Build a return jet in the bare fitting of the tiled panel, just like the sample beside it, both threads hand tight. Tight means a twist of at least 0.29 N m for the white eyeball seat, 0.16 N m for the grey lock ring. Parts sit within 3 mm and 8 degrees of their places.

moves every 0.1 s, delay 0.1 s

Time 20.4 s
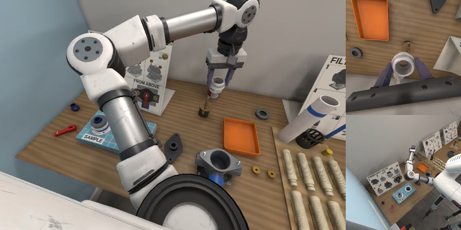C551 R541585356500600501401500486057e463539319

R445506476499454501500e454506463
R445507476499455500500e456509460
R445508477499455500500e459503453
R445507477499454500500e464495446
R445507477500454501500e469494442
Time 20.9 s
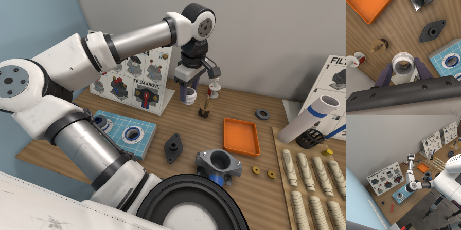C551 R517588345500600500435500424057e440541298

R445509477500455500500
R446510477500455500500
R446511477499455500500e480503441
R446512477499455500500e481515447
R447516477500455500500e486516447
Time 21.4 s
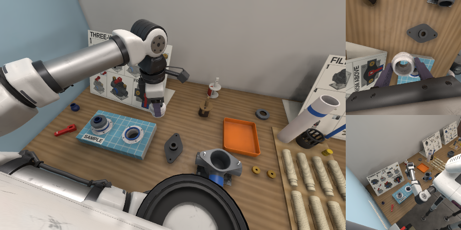C551 R486593332500600500519500402057e427539267

R450520478500456501500e492509447
R457523482500461501500
R467524486500470500500
R480522492500483500500
R490518496
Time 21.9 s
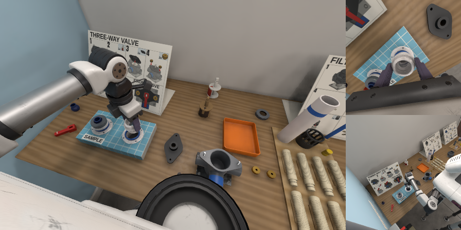C551 R465604322500600500575500434057e423545243

R497510499
R499504500500500500500
hold
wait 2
R500502500
R499504500
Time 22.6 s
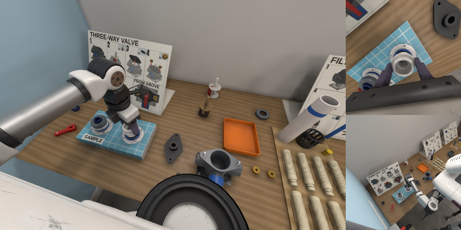C551 R463608322500600500577500436057e422547241

R499505500
R499505501
R500505501
R500505500
R500505500
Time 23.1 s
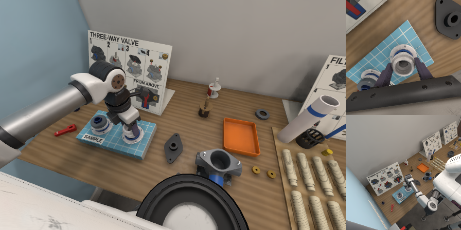C551 R463610322500600500576500436057e422548241

R499505500e502496501
R500505500e501497500
R500505500e501498501
R500505500e500500500
R500504500e501498501
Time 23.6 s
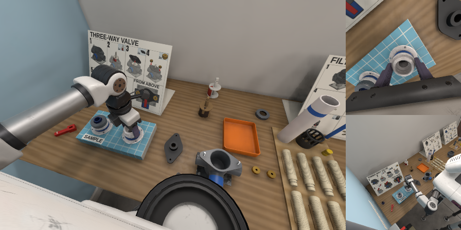C551 R463613322500600500576500436057e422547241

R500503500
R500500500
hold
hold
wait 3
R500500500500522500500
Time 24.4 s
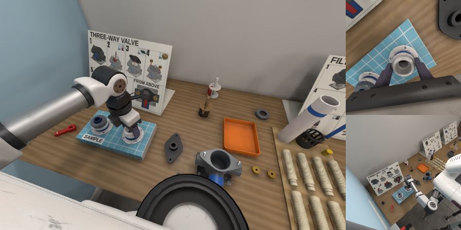C551 R463613322500600500576500436057e423546241

R500500499499543500500
R500500499499555500500
R500500499500555500500
R500500499500556500500
R500501499499556500500e495521504
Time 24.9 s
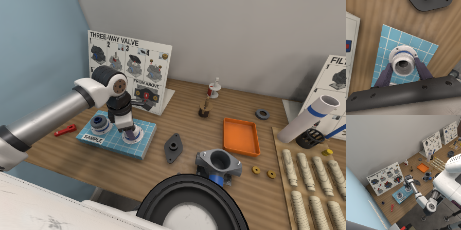C551 R463613322500600500519500402057e421553242

R500501499499556500500
R500501499499555500500
R500501499499555500500
R499501499499556500500
R499501499499556500500
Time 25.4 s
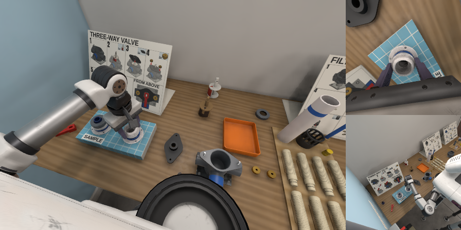C551 R463613322500600500437500423057e419562243

R499501499499556501500
R499501499499555501500e499503501
R499501499499555501500e500495499
R499501499499556501500
R499501499499556501500
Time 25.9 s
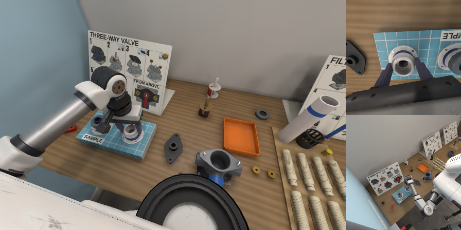C551 R463613322501600500402501519057e418566244

R499501499499556501500e500495499
R499501499500555501500e501492498
R499501499500555501500
R499501499500556501500e500505502
R499501499500556501500e501494499
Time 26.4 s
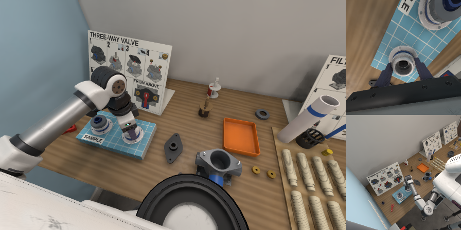C551 R463613322501600500452500588057e418567244

R499501499500556501500
R499501499500556501500
R499501499500556501500e500504501
R499501499500555500500e501492497
R499501499499555500500
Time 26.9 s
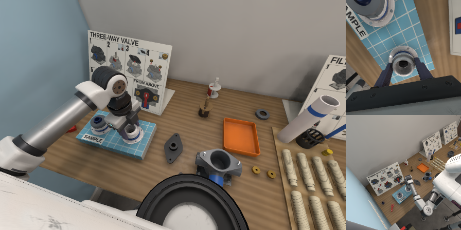C551 R463613322500600500556500583057e418568245

R499501499499556500500
R499501499499556500500
R499501499500556500500e500509502
R499502499500552500500
R499502499499534501500
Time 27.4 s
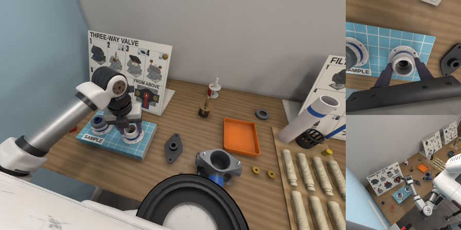C551 R463614322500600500600500500057e418570245

hold
hold
R499501499500500500500
hold
hold
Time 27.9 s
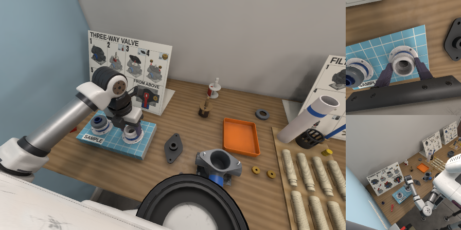C551 R463614322500600500595500470057e417572246

R500500500500500500500
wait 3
R499501499500499500514
R499501499499498500510
R499502499499497500500
hold
R500500500500498500500
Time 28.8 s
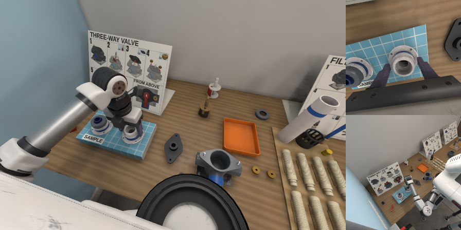C551 R463614322500600500596500472071e418571246

R500499500500495501500
R500500500500478501500
R500500500500459500500
R501500500501447500500
R500500500501443500500
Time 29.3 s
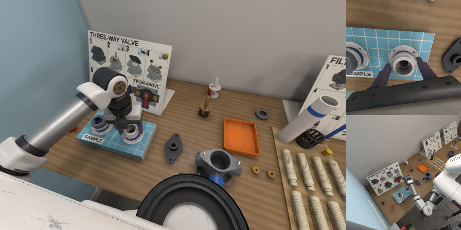C551 R463614322500600499600500501067e418569245

R500500500500442500500
R500500500500442500500
R500500500501442500500
R500500500501442500500
R500499500501441500500
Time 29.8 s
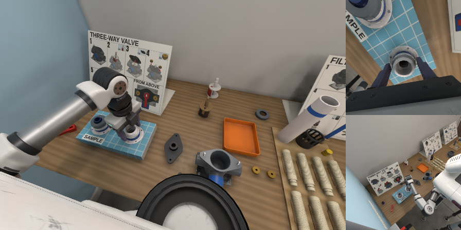C551 R463614322500600500543500590067e419562244

R500499500500441500500
R500500500500442500500
R500500501501442500500
R500500500501442500500
R501499500501442500500
